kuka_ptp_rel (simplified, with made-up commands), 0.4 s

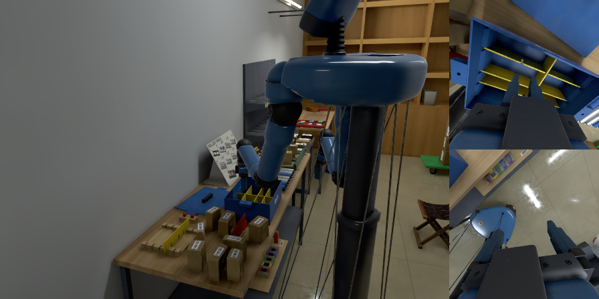R joints 42 -12 130 0 -113 -43, 285 -403 1017, 6 -5 -100, 0 -100 5, 94. L joints -28 23 83 0 -105 69, 512 -17 992, 0 0 -100, 65 -76 0, 24. Torso joints 824. Base. Camera -623 1128 1700, 71 -64 -30, -67 -74 -2

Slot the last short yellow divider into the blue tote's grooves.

L: PTP_REL {A1 11.21, A2 -6.08, A3 9.16, A4 0.23, A5 -3.38, A6 5.47}
